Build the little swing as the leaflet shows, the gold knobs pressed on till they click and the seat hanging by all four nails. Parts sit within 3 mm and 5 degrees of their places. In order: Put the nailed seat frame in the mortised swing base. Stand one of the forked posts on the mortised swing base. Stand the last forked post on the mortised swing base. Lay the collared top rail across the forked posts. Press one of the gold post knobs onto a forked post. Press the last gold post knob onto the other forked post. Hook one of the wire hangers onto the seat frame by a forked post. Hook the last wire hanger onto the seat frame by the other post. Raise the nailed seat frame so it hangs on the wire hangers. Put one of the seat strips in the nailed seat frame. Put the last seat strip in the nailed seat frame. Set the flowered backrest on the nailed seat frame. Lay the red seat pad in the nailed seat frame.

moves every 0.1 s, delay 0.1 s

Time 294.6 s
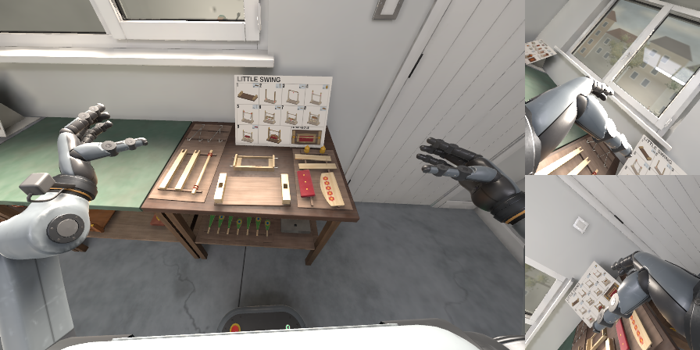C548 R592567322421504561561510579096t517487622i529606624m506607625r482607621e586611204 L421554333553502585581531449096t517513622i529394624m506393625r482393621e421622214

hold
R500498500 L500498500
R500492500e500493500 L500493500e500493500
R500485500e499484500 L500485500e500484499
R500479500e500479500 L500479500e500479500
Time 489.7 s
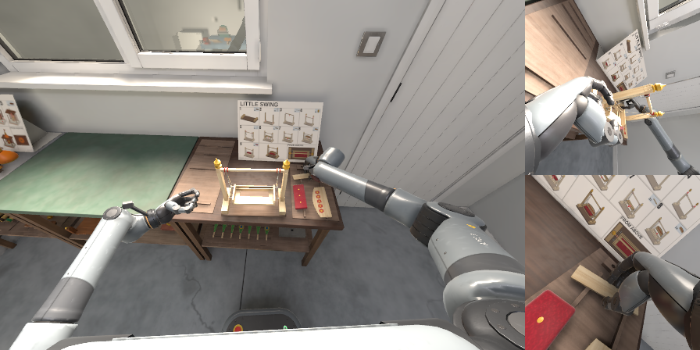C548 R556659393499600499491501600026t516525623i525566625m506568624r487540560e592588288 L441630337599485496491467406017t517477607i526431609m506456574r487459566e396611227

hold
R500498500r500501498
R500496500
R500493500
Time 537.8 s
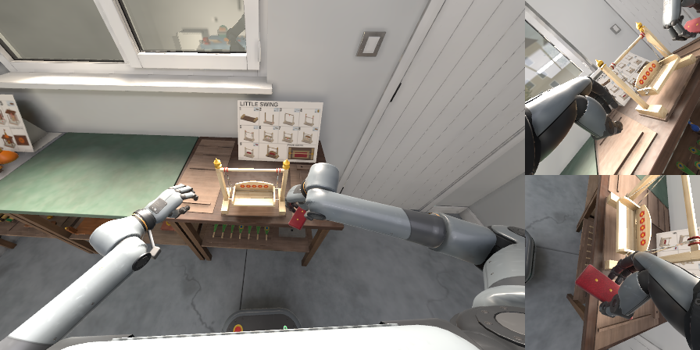C548 R528638330538592498434529569048t517514624i526578625m506578625r487542557e603589275 L435629335520580557449558436026t517474623i525432625m506432625r486432621e383593209

R439492503518523508500e452536518
R445493507519522511500e454529514
R452494509519521514500
R463497511519519515500
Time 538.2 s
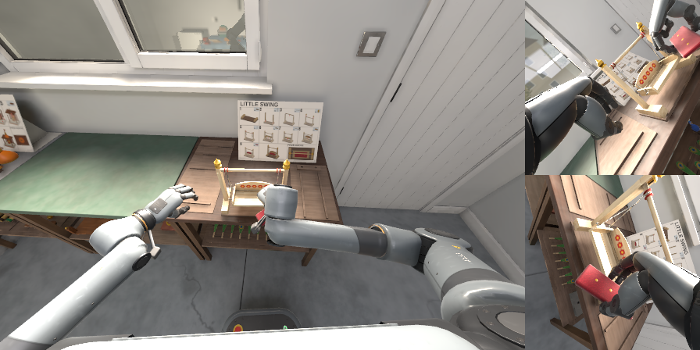C548 R503635332527595513460499592048t517514624i526578625m506578625r487542557e584603280 L435629335520580557449558436026t517474623i525432625m506432625r486432621e384593209

R473499513519518516500
R483503515518517517500
R490505515517515517500
R495506514514511514500e496507492
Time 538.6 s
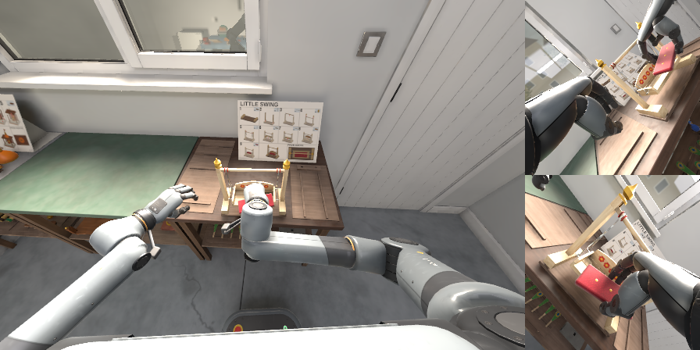C548 R492635339510594534490467594048t517514624i526578625m506578625r487542557e576611276 L435629335520580557449558436026t517474623i525432625m506432625r486432621e383593209

R498506512510508510500e498503496
R501506512506504506500e499501499
R501506513502501502500
R501504509
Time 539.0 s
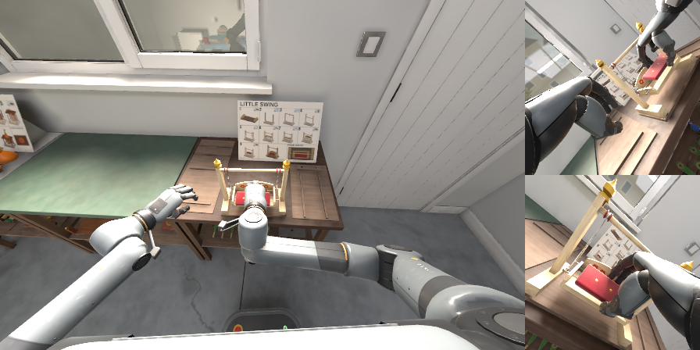C548 R491638345503589545504454589048t517514624i526578625m506578625r487542557e575611276 L435629335520580557449558436026t517474623i525432625m506432625r486432621e383593209

hold
R500500500
hold
hold
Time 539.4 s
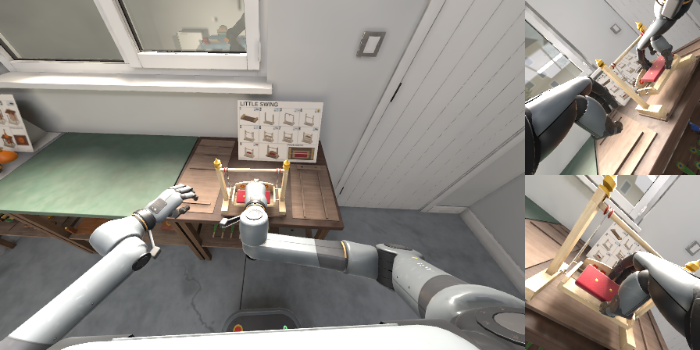C548 R491638347503589545504455589048t517514624i526578625m506578625r487542557e575611276 L435629335520580557449558436026t517474623i525432625m506432625r486432621e383593209

R500502503
R500503506
R500503506501499500500
R500504505
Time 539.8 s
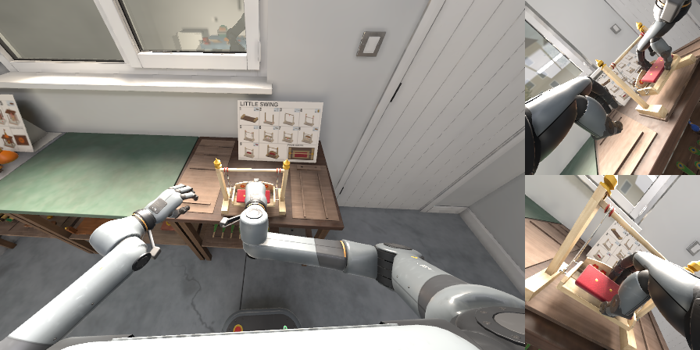C548 R491639348503589545504455589048t517514624i526578625m506578625r487542557e574611277 L435629335520580557449558436026t517474623i525432625m506432625r486432621e383593209

R500504504
R500503502
R500502501
hold
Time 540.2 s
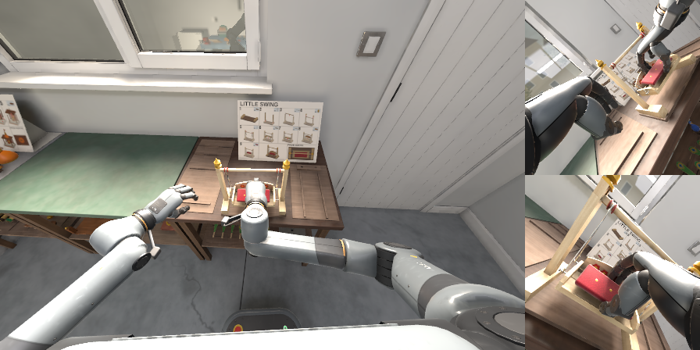C548 R491641350502589546503454589047t517514624i526578625m506578625r487542557e574611277 L435629335520580557449558436026t517474623i525432625m506432625r486432621e383593209

R500501500
R500501500500500499500
hold
hold
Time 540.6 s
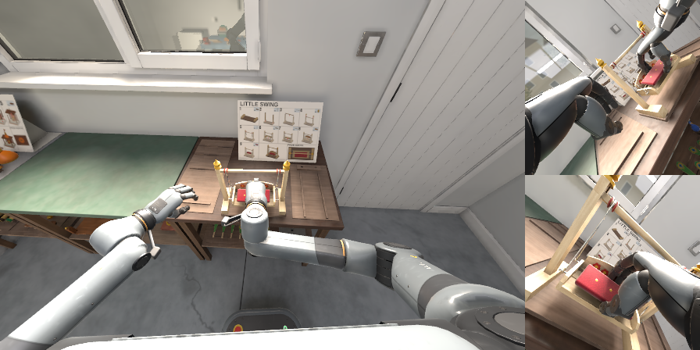C548 R491641350503589546503454589047t517514624i526578625m506578625r487542557e574611277 L435629335520580557449558436026t517474623i525432625m506432625r486432621e383593209

Rt500506500i500498500m500497500
Rt500499500i500499500m500499500
Ri500501500m500501500
Rt500499500i500502500m500502500
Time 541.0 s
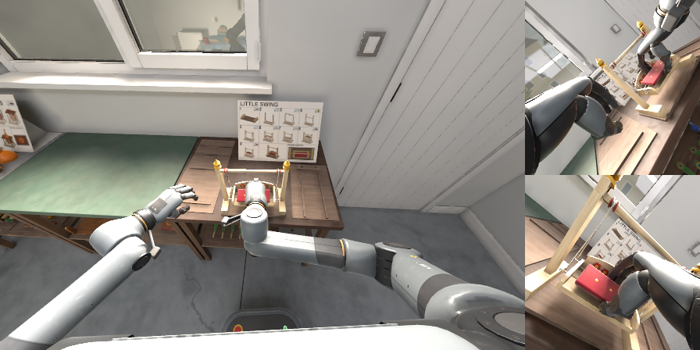C548 R491641350503589546503454589050t517512624i526579625m506578625r487542557e574611277 L435629335520580557449558436026t517474623i525432625m506432625r486432621e383593209

Rt500499500i500503500m500503500
Rt500498500i500503500m500503500
Rt500497500i500504500m500504500r500499504
Rt500498500r500499505
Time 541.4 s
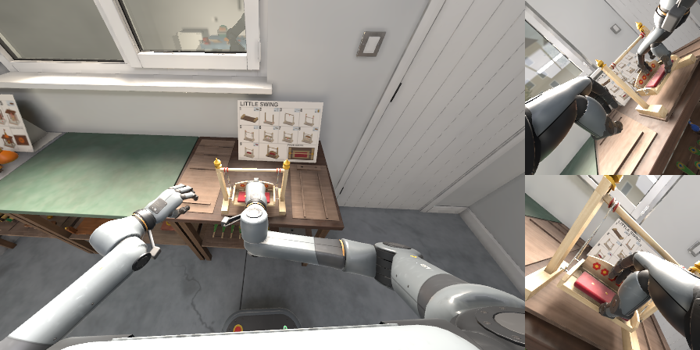C548 R491641350503589546503454589055t517511624i527582625m506582625r487542557e574611277 L435629335520580557449558436026t517474623i525432625m506432625r486432621e383593209

Rr500499505
Rr500499506
hold
hold
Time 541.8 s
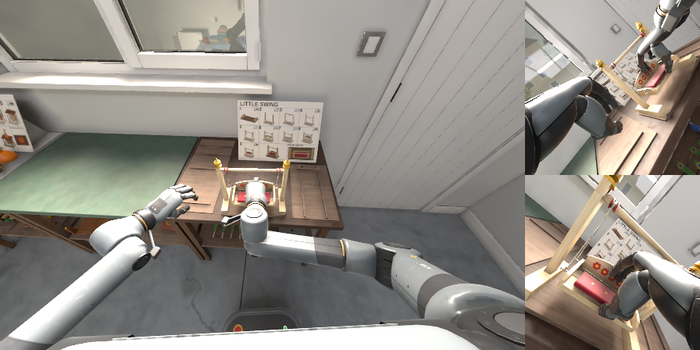C548 R491641350503589546503454589058t517509624i527584625m506584625r487540564e574611277 L435629335520580557449558436026t517474623i525432625m506432625r486432621e383593209

hold
Rr500500501
hold
hold
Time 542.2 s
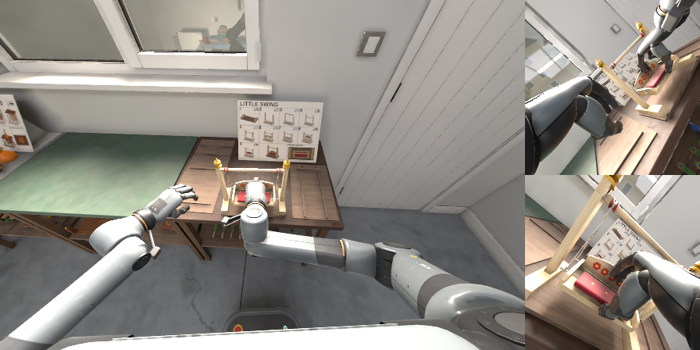C548 R491641350503589546503454589058t517509624i527584625m506584625r487540566e574611277 L435629335520580557449558436026t517474623i525432625m506432625r486432621e383593209

R500498499505500501500
R500496498510500501500
R500496499511500501500
R500497502510499501500
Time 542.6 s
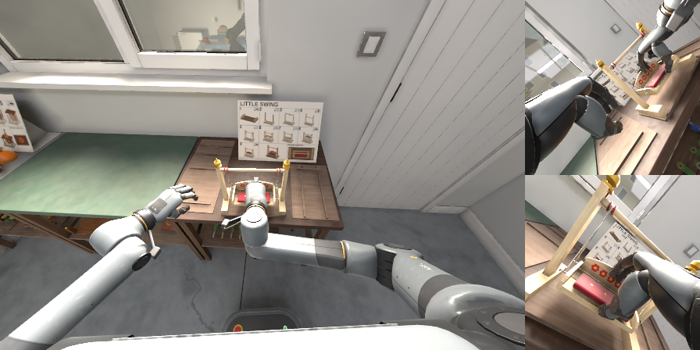C548 R491640350502584554503446584058t517509624i527584625m506584625r487540567e575611276 L435629335520580557449558436026t517474623i525432625m506432625r486432621e383593209

R500500505508500500500
R501501508506500500500e499497505
R500501509506500500500
R500501509506500500500
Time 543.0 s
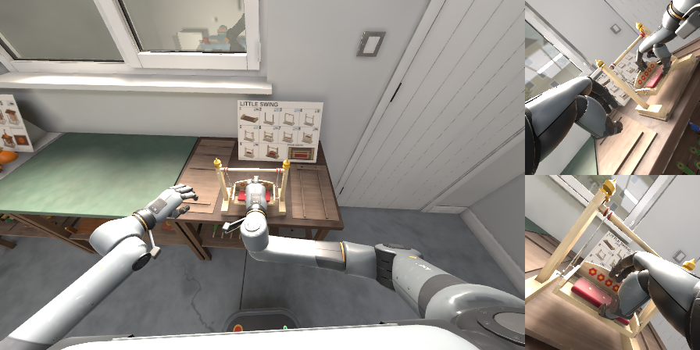C548 R491639353502577564503436577058t517509624i527584625m506584625r487540567e575610277 L435629335520580557449558436026t517474623i525432625m506432625r486432621e383593209

R500501508506500500500
R500501508506500500500
R500500507506500500500
R500500506505500500500
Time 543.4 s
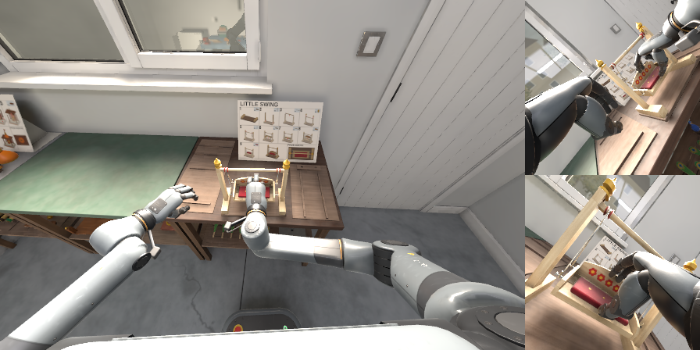C548 R491639356502571570503430571058t517509624i527584625m506584625r487540567e573610278 L435629335520580557449558436026t517474623i525432625m506432625r486432621e383593209

R500501504504500500500
R500500503504500500500
R501500502
hold
